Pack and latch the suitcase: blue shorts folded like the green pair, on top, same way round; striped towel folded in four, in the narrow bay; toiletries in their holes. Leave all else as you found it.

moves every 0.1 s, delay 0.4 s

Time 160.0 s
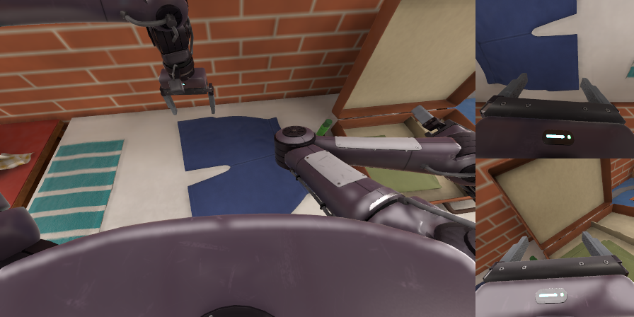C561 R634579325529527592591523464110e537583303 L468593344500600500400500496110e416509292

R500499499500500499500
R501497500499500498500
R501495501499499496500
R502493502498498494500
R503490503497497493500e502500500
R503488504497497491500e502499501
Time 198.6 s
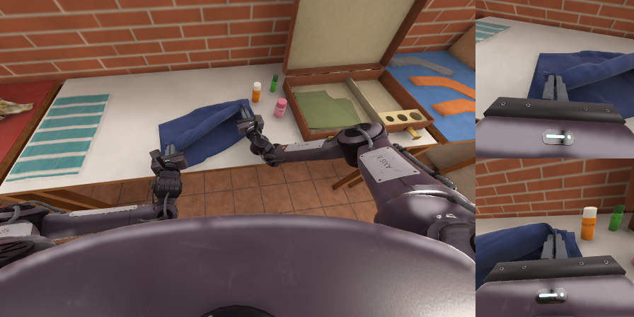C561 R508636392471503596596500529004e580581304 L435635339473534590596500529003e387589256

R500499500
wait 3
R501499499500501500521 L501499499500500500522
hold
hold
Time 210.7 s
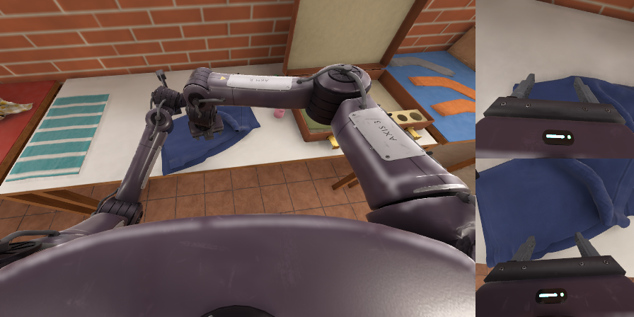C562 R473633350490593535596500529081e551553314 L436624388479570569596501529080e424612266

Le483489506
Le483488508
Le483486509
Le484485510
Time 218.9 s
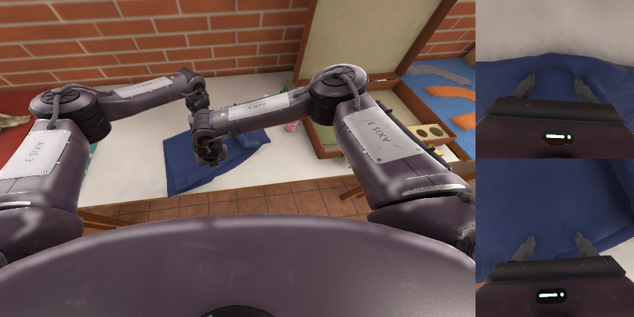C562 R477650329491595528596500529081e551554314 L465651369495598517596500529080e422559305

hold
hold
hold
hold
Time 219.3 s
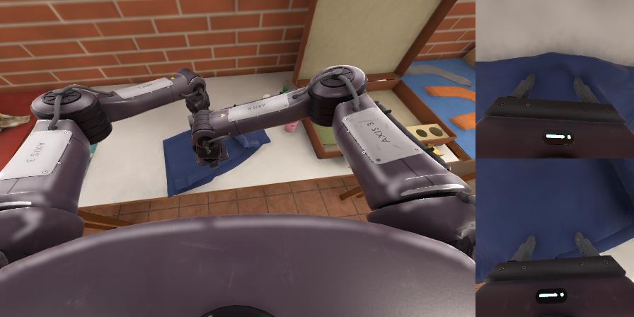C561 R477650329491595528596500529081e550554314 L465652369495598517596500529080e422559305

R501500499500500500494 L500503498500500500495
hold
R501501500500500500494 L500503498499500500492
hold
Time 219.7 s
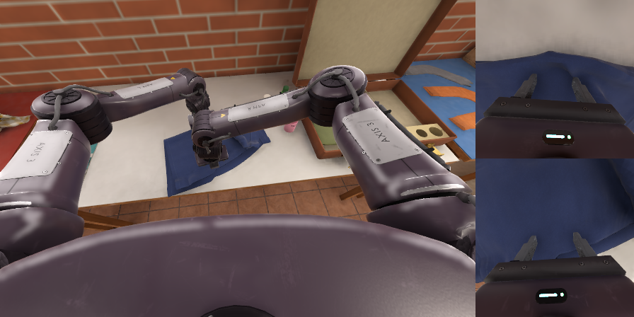C561 R477650329491596528596500529074e550554314 L465651369495598517596500529072e422559305

hold
R500500499
R500501499
hold
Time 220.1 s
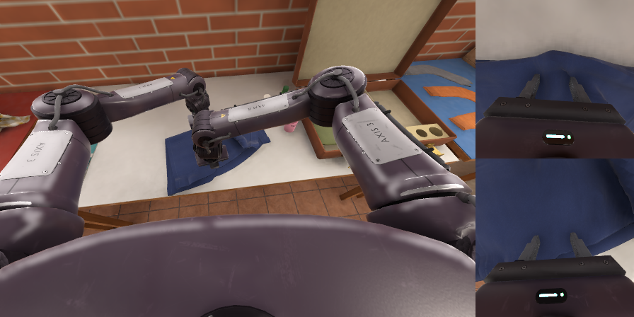C561 R477651329491596528596500529062e550554314 L465652370495599517596500529060e422559305

R501501500
hold
R501501500 L500504498
hold
R500502499
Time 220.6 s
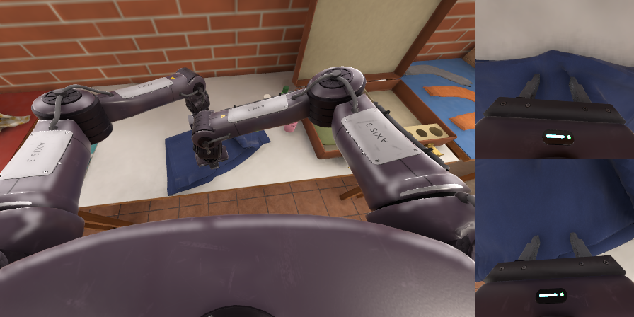C561 R477651329491596528596500529062e550555314 L465652370495599516596500529060e422559305

hold
L500503498
hold
L500504498
hold
R501502500
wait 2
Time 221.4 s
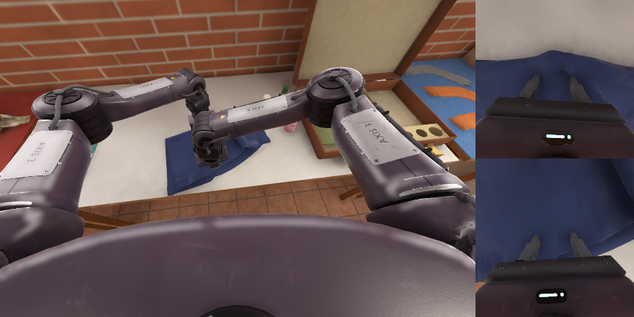C561 R477652329491596528596500529062e550555315 L465652370495599517596500529060e422559306

hold
hold
L500503498
hold
L500504498
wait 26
R500502500500500500491 L500503498500500501494
hold
L500504498
hold
hold
hold
hold
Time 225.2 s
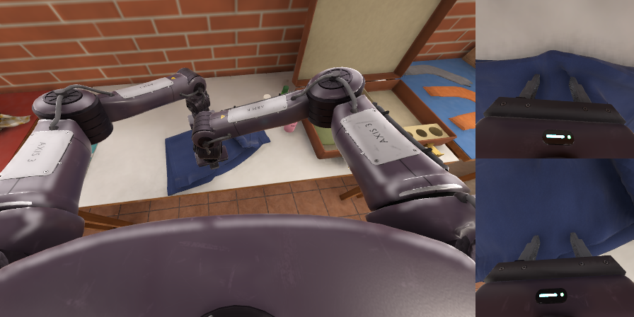C561 R477652329491596528596500529055e550555314 L465652370495598517596500529060e422559306

hold
R501502499500500500495 L500504498500500500493
hold
L500503498
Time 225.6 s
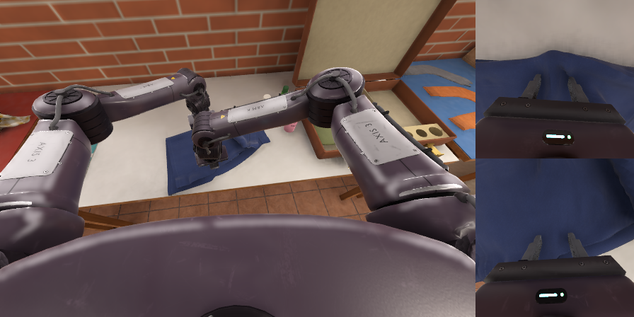C561 R477652329491596528596500529053e550555315 L465652370495598517596500529055e422559306

hold
L500504498
hold
R501503500500500500493 L500504498499501500493
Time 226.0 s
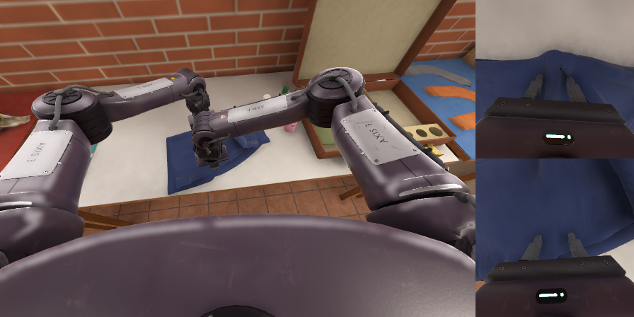C561 R477652329491595528596500529053e550555315 L465652370495598517596500529048e422560306

hold
R501502499 L500504498500500500500
hold
R501502500500500500493 L500503498500500500493
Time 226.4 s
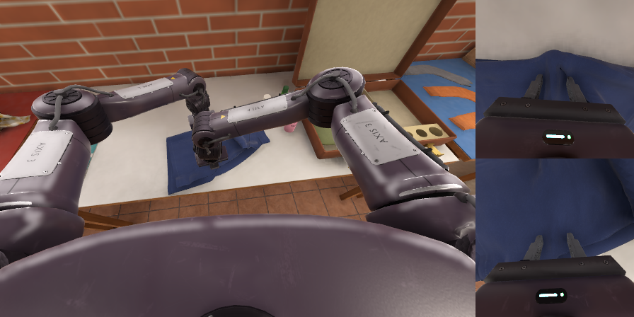C561 R477652329491595528596500529042e550555315 L465652370495598517596500529048e422560306

hold
R501502499499500500493 L500504498500500501494
hold
R501503499500500500494 L500503498499500500492
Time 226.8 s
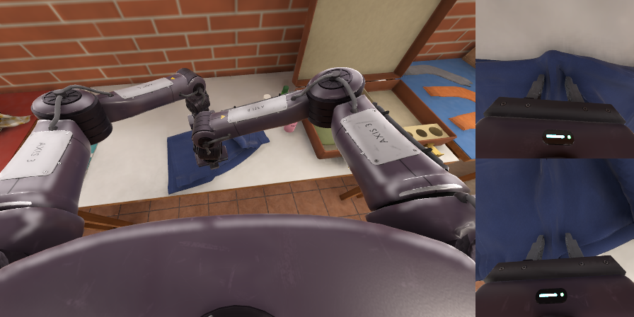C561 R477652329491595529596500529036e550555315 L465652370495598517596500529036e422560306

hold
R501502499500500500492 L500504498500500500494
hold
R501502499500500500493 L500504498500500500492
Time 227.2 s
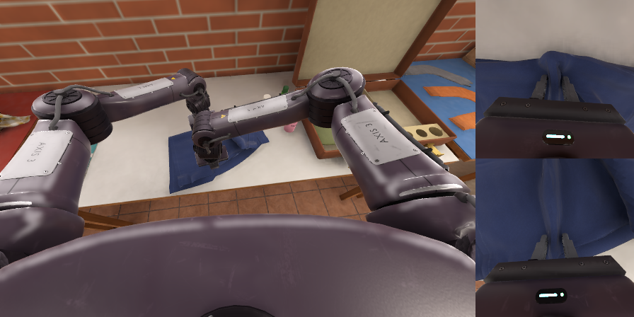C561 R477652330491596528596500529024e550555314 L465652370495598517596500529024e422559306

hold
R501502499499500500493 L500503498499500500493
hold
R501503499500500500493 L501504499500500500495
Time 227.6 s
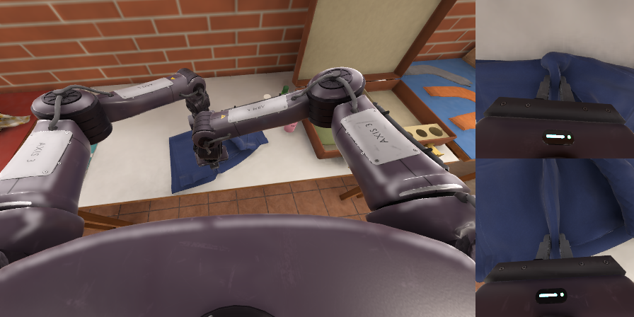C561 R477652330491595529596500529015e550555315 L465652370495598517596500529015e422560305

R501502499500500500493 L501504499500500500495
R501503499500500500494 L501503499500500500495
R501503499500500500494
R501502499499500500494
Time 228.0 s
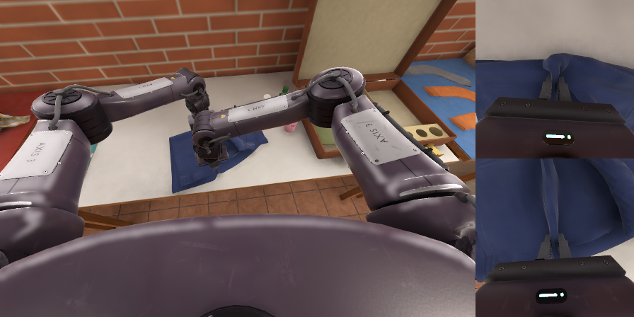C561 R477652330491595528596500529012e550555315 L465652370495599517596500529010e422560305

hold
hold
hold
hold
hold
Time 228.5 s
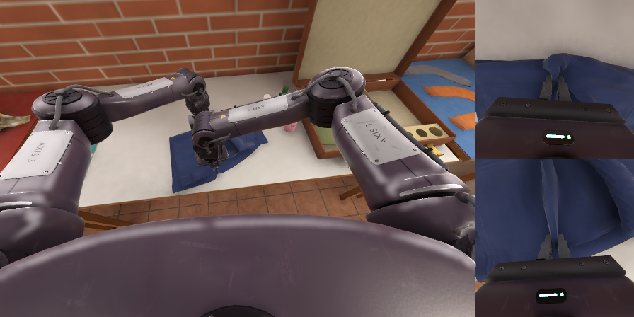C561 R477652330491596528596500529011e550555315 L465652370495599516596500529010e422560306

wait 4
L501502499
R501498499e499498500 L501499499e502498500
R501492498e499491500 L501492499e503492501
R500485498e499485500 L501484499e503485501
R500477498e500481500 L501476499e502481501
R501476498e501481500 L500476498e502481501
R501479498e500481500 L500479498e503482501
R501479498e499481500 L501479499e504481501
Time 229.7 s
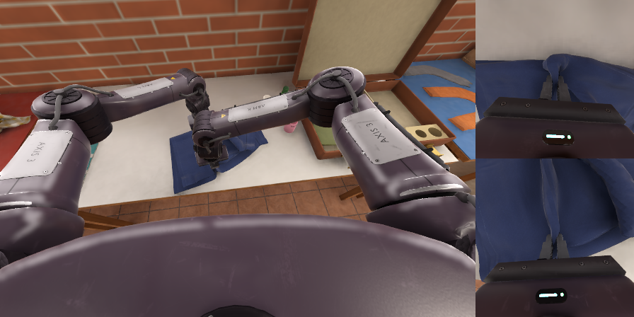C562 R477652329491596528596500529008e550555314 L465652369495599516596500529009e422559305

R501480499e499481500 L501480500e504481501
R501480499e500482500 L500480499e504482501
R500479498e500481500 L500478499e503481501
R501480499e499481500 L501479499e504481501
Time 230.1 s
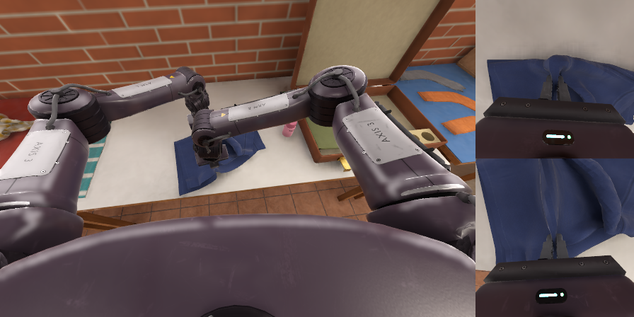C562 R477650329491596528596500529007e550554314 L465651369495599516596500529009e422559305

R501480498e499481500 L501480499e504482501
R501480498e500482500 L501481499e504482501
R501480499e500482500 L500480499e503482501
R501482499e500483500 L500481499e503483501
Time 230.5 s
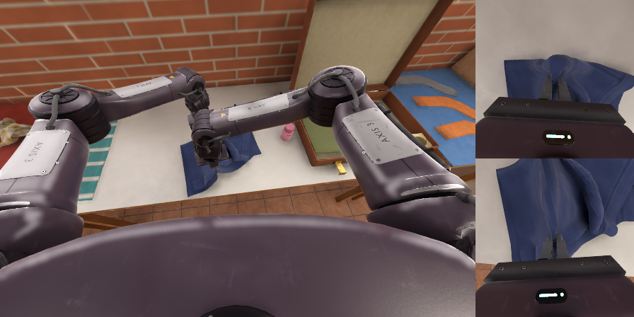C562 R477650329491596528596500529007e550553314 L465650369495599516596500529009e422558305

R501482499e500484500 L501482499e504484501
R501485498e499485500 L501485499e505485501
R501491499e498489499 L501491499e505489501
hold
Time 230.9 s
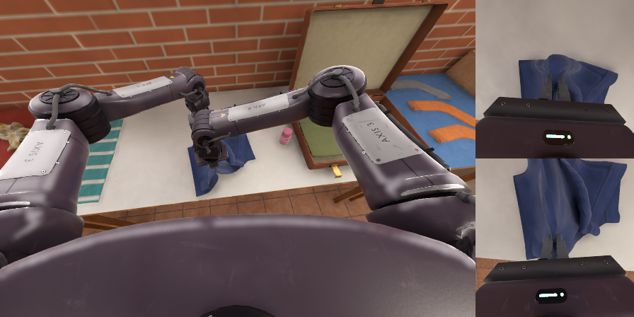C562 R477650329491596528596500529007e550553314 L465650369495599516596500529009e422558305

hold
hold
hold
hold
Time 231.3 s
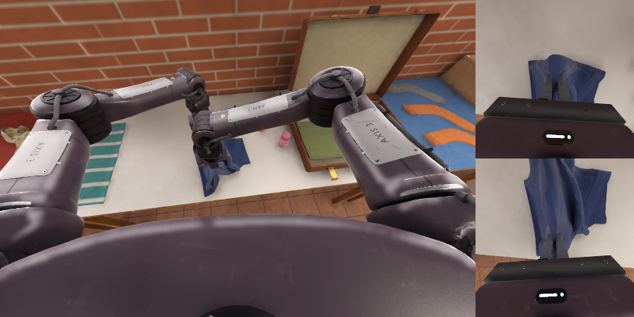C562 R477652329491596528596500529007e550555314 L465652369495599516596500529009e422559305

R501498498
hold
R501495499 L500495498
R501489499 L500489498
R501481498 L501481499
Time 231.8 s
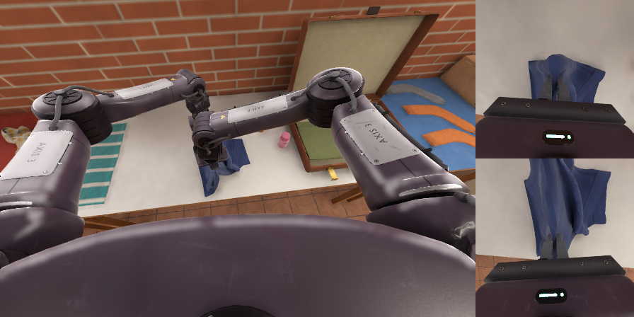C562 R477652329491596528596500529007e550555314 L465652369495599516596500529009e422560305

R501475498 L501474499
R501471498 L501471498
R501471498 L501471498
R501471499e501481500 L501470499e502480502
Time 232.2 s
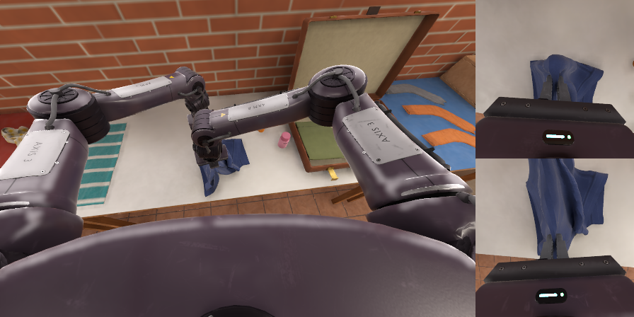C562 R477649329491596528596500529007e551554314 L465650369495599516596500529009e422559304

R501471499501500500500e500474499 L501470499e502475501
R501471498e499471498 L501470499e505475501
R502471497e499470496 L501471498e504476501
R501471498e500474496 L501471498e504478499
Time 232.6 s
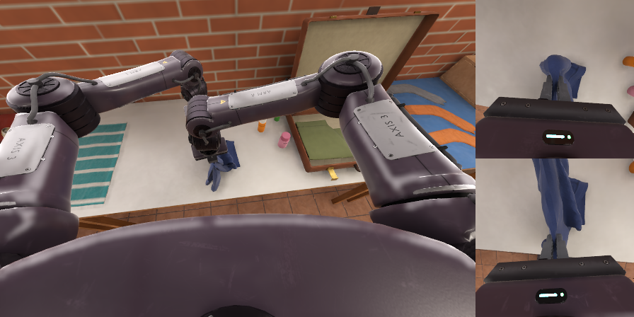C562 R477636329491596528596500529007e552546314 L465636369495599516596500529009e419551305

R501471498e501477495 L500471499e505477499
R501473499e501476494 L501473499e506477498
R501475499e500475493 L501475499501500501500e507478498
R501480498e499478493 L501480499e507483499
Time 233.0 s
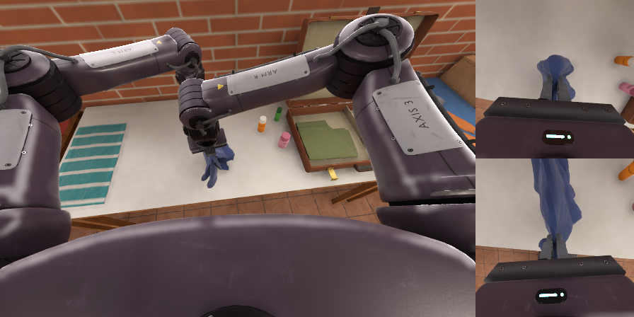C562 R477625329491595529596500529007e552536313 L465625369495599516596500529009e419542304

R502486498e499484494 L501485499e506488499
R502492498e499491497 L501491499e505494499
L501496499e504498501
R501498499
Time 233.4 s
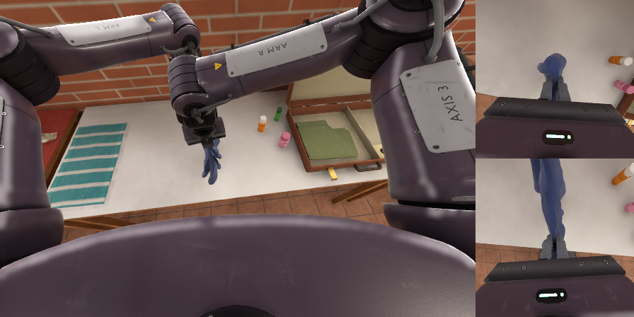C562 R477614329491595529596500529007e552525310 L465614369494598517596500529009e420532303

hold
hold
hold
hold
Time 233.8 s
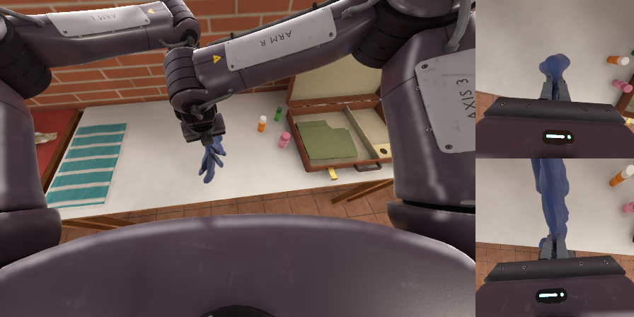C562 R477611329491595528596500529007e552519309 L465611369494598517596500529009e421528302

hold
hold
hold
hold
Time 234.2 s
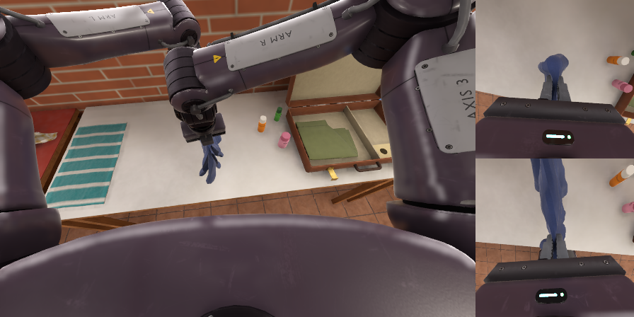C562 R477611329491595528596500529007e552519309 L465611369494598517596500529009e421528302

hold
R501499498
L501499499500500500500
hold
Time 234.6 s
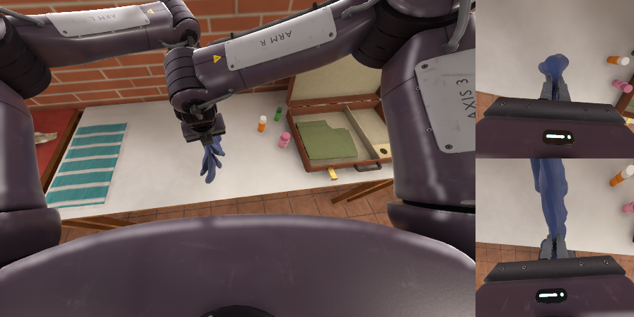C562 R477611329491595528596500529007e552520309 L465611369494598517596500529009e421528302

hold
hold
hold
hold
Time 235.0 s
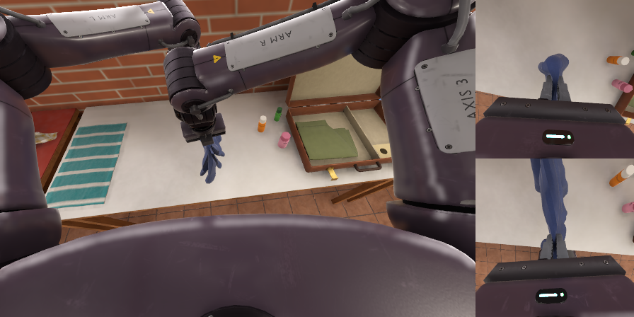C562 R477611329491595528596500529007e552520309 L465611369495598517596500529009e421528302

hold
hold
hold
hold
